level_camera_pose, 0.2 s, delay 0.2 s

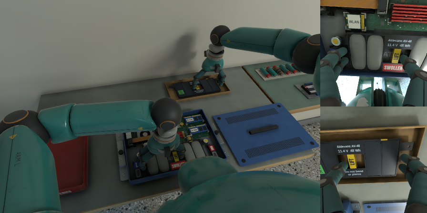R 225 568 630, 1 100 0, 97 -1 25, 109, tips 0 -64 145, 12 62 147, -12 62 146. L 17 559 260, -1 100 0, 97 1 23, 109, tips 0 64 146, 12 -62 146, -12 -62 146. Base. Camera 592, 1 76 65, 100 -2 0
R556642408501600500597499525109t500500500i500500500m500500500 L504640315499600500597501523109t500500500i500500500m500500500 B500500500

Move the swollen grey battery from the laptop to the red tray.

R556644408501600500597499525109m500501500 L504642315499600500597501523109
